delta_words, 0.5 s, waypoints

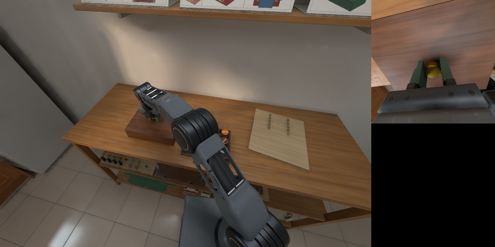R -168 544 526, 4 98 17, 97 0 -22, 31. Base. Camera 1569, 0 75 66, 100 0 0

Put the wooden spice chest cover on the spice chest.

R right 159 up 46 near 44 tipaway 0 close 31 B500500500
